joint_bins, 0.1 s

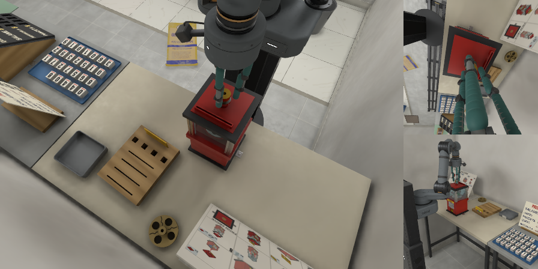R joints 40 -72 14 92 -26 88 -142, 464 82 316, 0 0 -100, 51 86 0, 41. Torso joints 854. Base. Camera 755 191 754, -35 -21 -91, -50 86 -1

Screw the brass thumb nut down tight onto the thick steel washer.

128 128 128 128 128 128 129 81 128 128 128 128
